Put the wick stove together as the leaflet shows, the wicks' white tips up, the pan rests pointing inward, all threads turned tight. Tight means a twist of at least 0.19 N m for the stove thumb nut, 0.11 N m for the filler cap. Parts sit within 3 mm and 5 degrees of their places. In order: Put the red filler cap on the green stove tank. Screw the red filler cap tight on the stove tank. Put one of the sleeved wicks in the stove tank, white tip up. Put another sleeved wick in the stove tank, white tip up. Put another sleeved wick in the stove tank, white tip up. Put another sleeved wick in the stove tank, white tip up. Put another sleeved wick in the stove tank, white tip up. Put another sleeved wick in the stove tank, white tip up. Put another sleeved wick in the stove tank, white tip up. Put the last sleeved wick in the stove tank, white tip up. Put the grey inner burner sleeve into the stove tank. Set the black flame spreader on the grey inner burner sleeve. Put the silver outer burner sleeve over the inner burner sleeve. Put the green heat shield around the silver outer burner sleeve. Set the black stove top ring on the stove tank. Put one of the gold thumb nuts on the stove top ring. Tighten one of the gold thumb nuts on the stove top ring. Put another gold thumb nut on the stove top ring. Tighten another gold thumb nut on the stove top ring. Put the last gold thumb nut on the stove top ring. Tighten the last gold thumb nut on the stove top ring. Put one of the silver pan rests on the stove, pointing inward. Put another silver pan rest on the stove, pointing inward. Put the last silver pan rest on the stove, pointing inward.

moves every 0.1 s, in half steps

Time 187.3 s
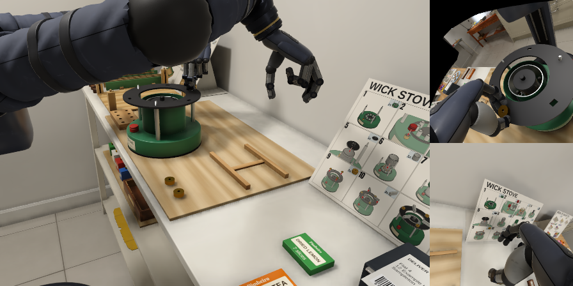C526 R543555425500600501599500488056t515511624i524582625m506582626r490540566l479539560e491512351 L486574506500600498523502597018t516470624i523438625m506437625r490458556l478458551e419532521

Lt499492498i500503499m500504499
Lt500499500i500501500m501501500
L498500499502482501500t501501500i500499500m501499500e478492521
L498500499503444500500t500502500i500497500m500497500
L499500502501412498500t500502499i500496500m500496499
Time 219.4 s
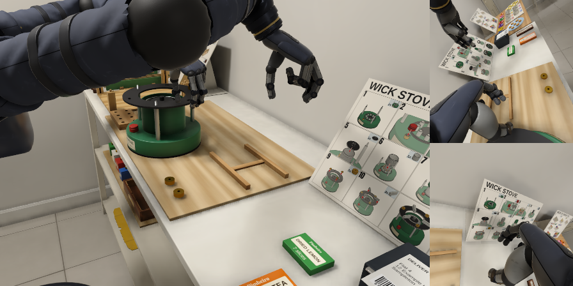C526 R543554425500600501599500488056t515511624i524582625m506582626r490540566l479539560e491513351 L485574462500600500419500558043t515482625i523424626m507424626r490460566l479461559e407522531

L497538406500444500500
L496542405500444500500
L497544404498442499500
L497548404498442499500
L497552406500444500500e570540395
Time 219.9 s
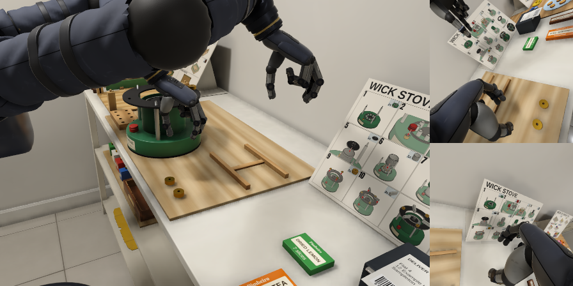C526 R543555424500600501599500488056t515511624i524582625m506582626r490540566l479539560e491513351 L484586436500600500400500509043t515482625i523424626m507424626r490460566l479461559e424518510

L498556412500446500500e563580397
L497556426500456500500e546598412
L497550452500470500500e526586441
L499534476500484500500e510556467
Re502502501 L498516493e503526490
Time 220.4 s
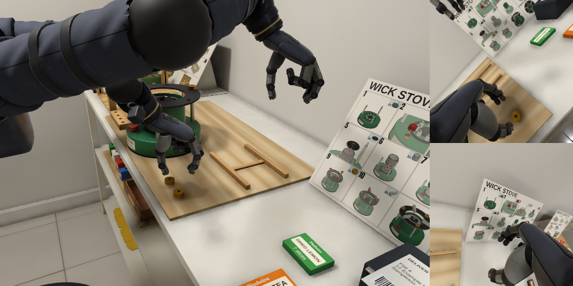C526 R543555424500600501599500488056t515511624i524582625m506582626r490540566l479539560e491513351 L484599420499600500403499474043t515482625i523424626m507424626r490460566l479461559e435539490

hold
hold
hold
L500522500e498530503
L500542500500500497500e497554498
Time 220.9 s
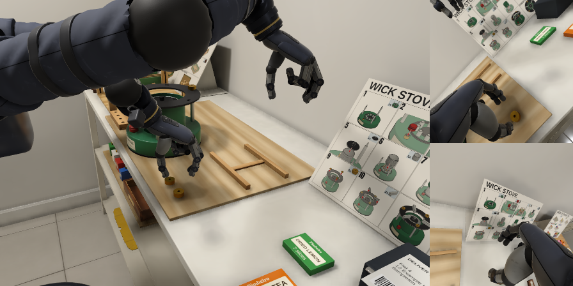C526 R543555424500600501599500488056t515511624i524582625m506582626r490540566l479539560e491513351 L484601420499600500403499474043t515482625i523424626m507424626r490460566l479461559e435542490

L500546500e494560498
L499540502e492554501
L499524502e494534501
L500508500
hold
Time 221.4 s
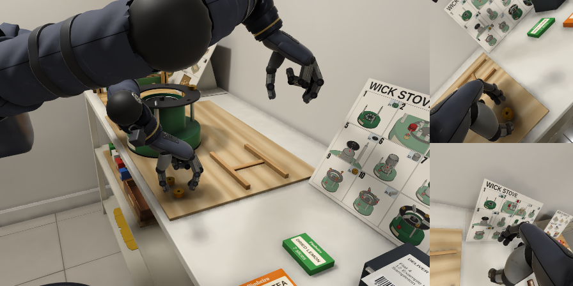C526 R543555424500600501599500488056t515511624i524582625m506582626r490540566l479539560e491513351 L484610420500600500403500474043t515482625i523424626m507424626r490460566l479461559e433553490

hold
L499510502500498500500t500495500i500506500m500506500
L499520502e494526498
L499520502t500495500i500506500m500506500e493530499
L499514502t499495500i500506500m500506500e494526498
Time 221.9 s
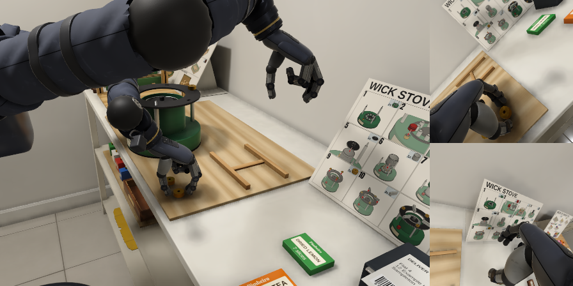C526 R543554425500600501599500488056t515511624i524582625m506582626r490540566l479539560e491513351 L483613420500600500404500473033t516478625i523430626m507430626r490460566l479461559e432557490

Lt499495500i500506500m500506500e496516499
Lt500495500i500506500m500506500
Lt500494500i500506500m500506500
Lt500494500i500506500m500506500
Lt500498499i500502499m500502499
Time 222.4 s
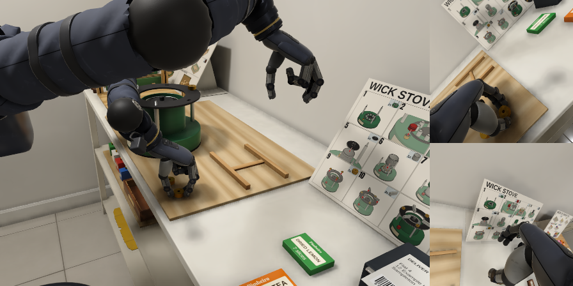C526 R543555424500600501599500488056t515511624i524582625m506582626r490540566l479539560e491513351 L484614420501600500404500473019t515472625i524438626m507438626r490460566l479461559e432559490

Lt501492498i499504498m500503498r500500499l500500499
L498502499t501486496i499506498m499505497r500500497l500500497
Lt502484495i499508498m499507497
Lr500500497l501500497
Lt502485496i498509497m500507497r500500497
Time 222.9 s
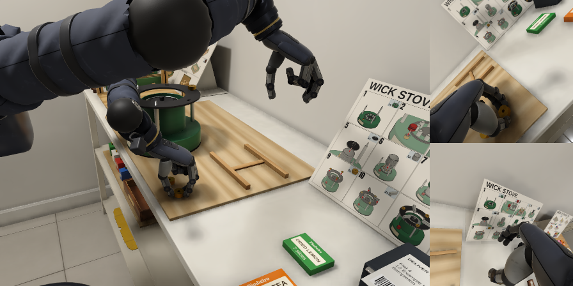C526 R543555424500600501599500488056t515511624i524582625m506582626r490540566l479539560e491513351 L483614420500600500404500473017t515471624i524438626m506439625r490460562l479461556e432559490

Li498510497l501499498
L499496502r500500497l500499498
L497474508500496500500e496510505
L494448518500492500500i499509497r500499497l500500498e496506512
L485428539500484500500e499476527
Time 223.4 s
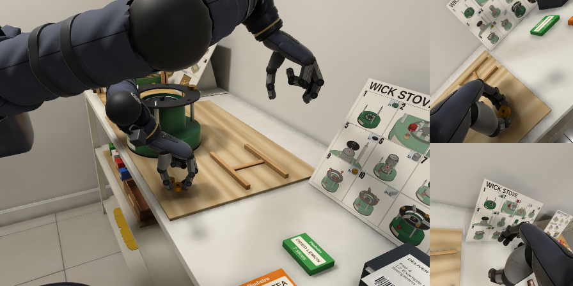C526 R543555424500600501599500488056t515511624i524582625m506582626r490540566l479539560e491513351 L483608422500600500405500470017t515471624i524438626m506439625r490460558l479460553e431560491

L477416561500476500500l500499498e499450543
L472416575502470501500e499420550
L468422579502468501500r499499499e494394556
Re500500500 L469426582502466501500e485386554
L466430585500464503500e474382553
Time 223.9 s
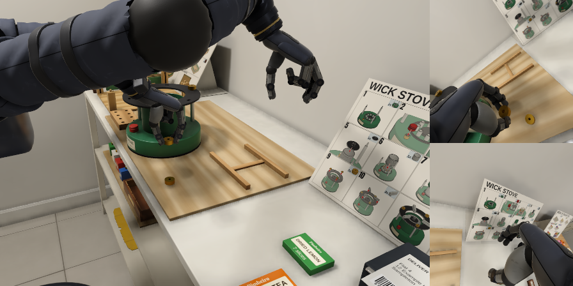C526 R543555424500600501599500488056t515511624i524582625m506582626r490540566l479539560e491513351 L475587441501600500416501446017t515471624i524439626m506439625r490458557l478459551e429538505

L465432590499464502500m500506498r500498499l500499499e460368548
L464436591500464500500e450380545
L463442593502462501500e444402542
L464450591500462503500e442418538
L473468573499468502500e451442530
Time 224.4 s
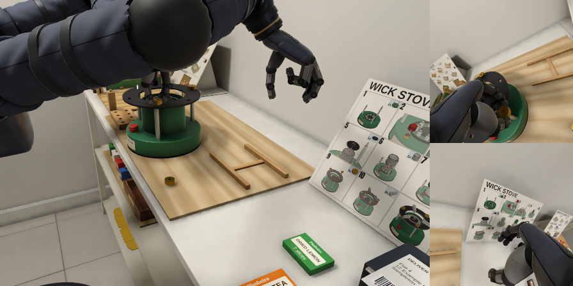C526 R543554425500600501599500488056t515511624i524582625m506582626r490540566l479539560e491513351 L465570465501600500439501420017t515471624i524439626m507439625r490457556l478458550e416509517

L480490551500478503500e469468517
L489500527500488503500
hold
hold
hold
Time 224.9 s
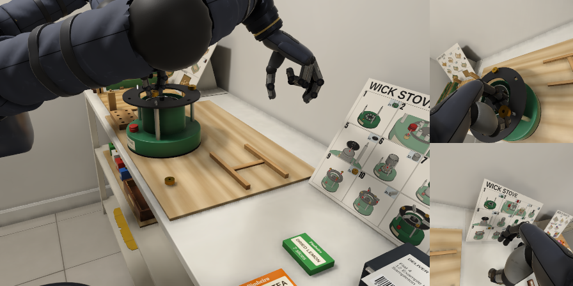C526 R543555424500600501599500488056t515511624i524582625m506582626r490540566l479539560e491513351 L462569472500600500448500414017t515471624i524439626m507439625r490457556l478458550e411505520

L502504497501500498500
L506508492
L506508492500500497500
L505508494
L501510496
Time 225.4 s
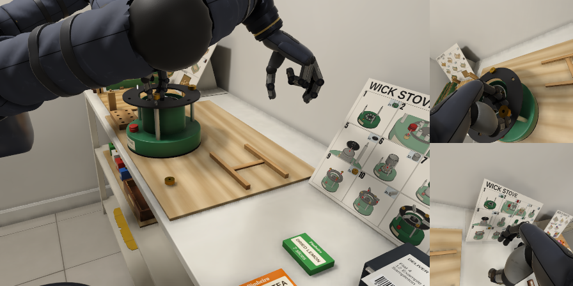C526 R543555424500600501599500488056t515511624i524582625m506582626r490540566l479539560e491513351 L464571471501600500448501414017t515471624i524439626m507439625r490457556l478458550e413506519

L498512499
L499512502
L500512500
hold
L500502500
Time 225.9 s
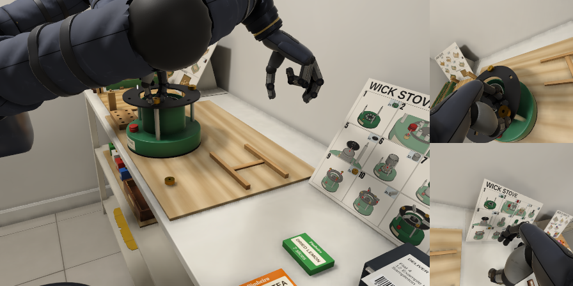C526 R543554425500600501599500488056t515511624i524582625m506582626r490540566l479539560e491513351 L464574471502600500448501414017t515471624i524439626m506439625r490457556l478458550e414508519

Lt503484496i498509497
hold
L500502500500508500500
L500502500500544500500
L502502501500580500500
L500502500500598500500e432516571
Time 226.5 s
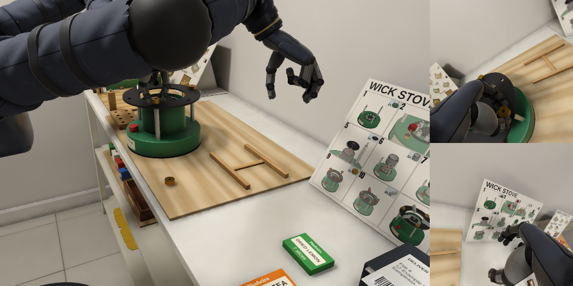C526 R543555424500600501599500488056t515511624i524582625m506582626r490540566l479539560e491513351 L464574471501600499419501442017t516471625i524438626m506440625r490457556l478458550e408509525

L500502500500602500500
L500502500500600500500e427530564
L500502500498598499500e432524551
L500502500498592499500
L500502500498584499500e463518524
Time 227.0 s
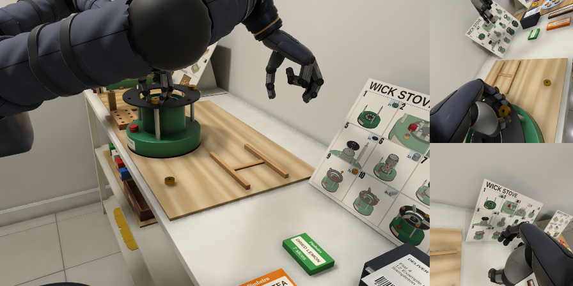C526 R543555425500600501599500488056t515511624i524582625m506582626r490540566l479539560e491513351 L464574471500600499404500528017t516471625i524438626m506440625r490457556l478458550e391515540

L500502500498578499500
L500502500500576500500
L500502500500576500500e513574510
L500502500500582500500e528604504
L499502502499592502500t500485495i498510497m500505498
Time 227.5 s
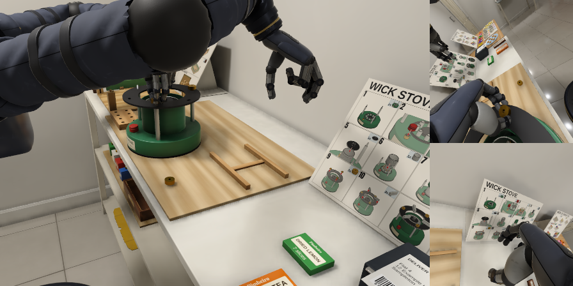C526 R543555424500600501599500488056t515511624i524582625m506582626r490540566l479539560e491513351 L464574470499600499449500586017t517471625i524438626m506440625r490457556l478458550e391530543

L500502500499600502500
L500502500500602500500
L500502500500602500500
L499502502500602500500e573502443
L499502502502602501500e572488437
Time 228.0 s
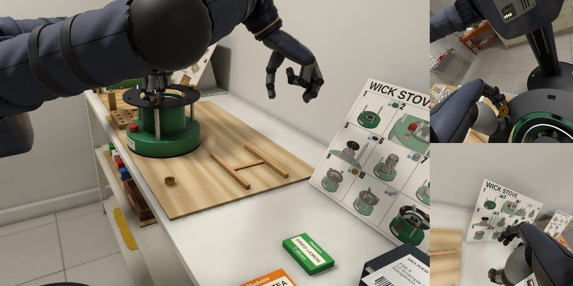C526 R543554425500600501599500488056t515511624i524582625m506582626r490540566l479539560e491513351 L464574470499600499541501591017t516470624i524437626m507439625r490457556l478458550e409538531

Re500498500 L497502500502602501500e566474432
L500502500502574501500e545466449
L499502502502534501500
hold
L500502503
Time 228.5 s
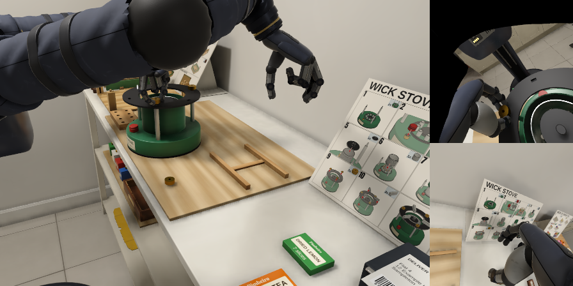C526 R543555424500600501599500488056t515511624i524582625m506582626r490540566l479539560e491513351 L464574470498600500576502565017t516471624i524438626m507439625r490457556l478458550e419533521

hold
Lt500486496
L500502503501498498500t500493498i499505498m500502499
L500502503501496498500t500501500i500499500m500499500
L500502503500470500500t500502500i500498500m500498500
L500502503500430500500t500503500i500497500m500497500e457502548
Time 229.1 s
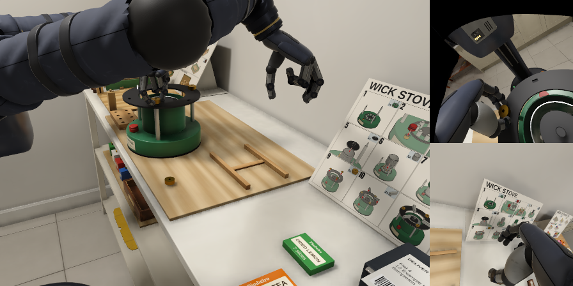C526 R543555424500600501599500488056t515511624i524582625m506582626r490540566l479539560e491513351 L464574470498600500570501572021t515472624i524436626m507437625r490457556l478458550e417534523

L499500502500404500500t500504500i500497500m500497500
L496498502500394500500t500504500i500495500m500494500r500502502l500502502e423496569
L497498500498394499500t500501500m500494500r500501504l500501503
L498498499498394499500m500496499r500502507l501502506e420474554
L500496497498400499500m500499500l501501503
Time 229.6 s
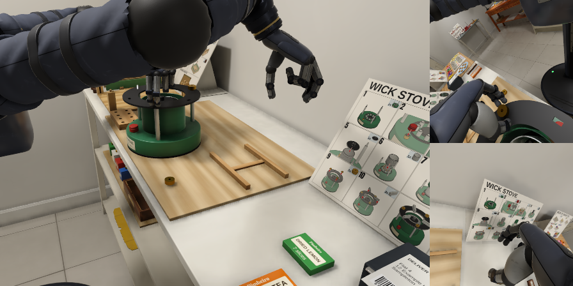C526 R543555425500600501599500488056t515511624i524582625m506582626r490540566l479539560e491513351 L463574471498600500482500598031t515476624i524431626m507430625r490458560l478460554e398531539

L500496497498408499500m500501500r500500503l501502503e443444524
L498496499498414499500r500500502l501501503
L498496499500420497500i500501500r500500502e467428500
L500498497500426497500r500500502
L500500497498428499500r500500502l500500501e497456488
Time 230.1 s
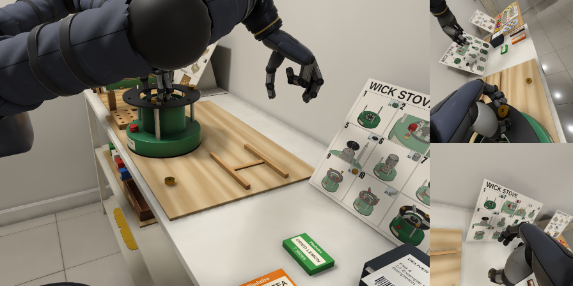C526 R543554425500600501599500488056t515511624i524582625m506582626r490540566l479539560e491513351 L463574470500600499417500556030t515476624i524431626m507431625r490459565l479461558e388514541

L498500499498426499500r500501501e511484489
L500498500500422500500
L501498498500414500500
L501500498500404500500
L501500498500398500500e572466434
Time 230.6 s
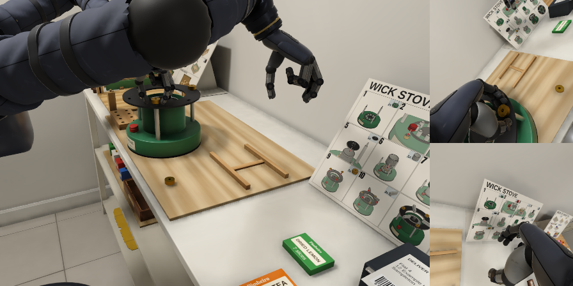C526 R543554425500600501599500488056t515511624i524582625m506582626r490540566l479539560e491513351 L463574470501600498402501481029t515476624i524431626m507431625r490460566l479461559e397508534

L501498498500396500500
L501498498502394501500e576478420
L500500500502394501500e570484418
L500500500500396503500
L498500499500396503500e549492424
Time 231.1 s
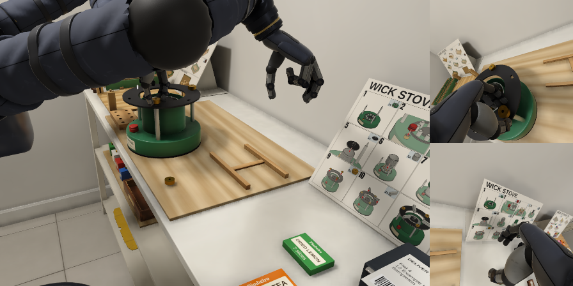C526 R543554424500600501599500488056t515511624i524582625m506582626r490540566l479539560e491513351 L464574470503600500462501408029t515476624i524431626m507431625r490460566l479461559e415503514

L498500499500396503500e534470418
L500498497502396501500e533500442
L500498497500422500500e529534479
L499502502499466502500
hold
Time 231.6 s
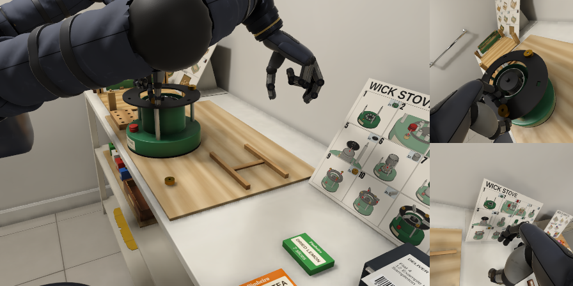C526 R544555424500600501599500488056t515511624i524582625m506582626r490540566l479539560e491513351 L464574470501600501535501406029t515476624i524431626m507431625r490460566l479461559e422504503

hold
hold
hold
Lt500496500i500506500m500505500
L500500500500502500500
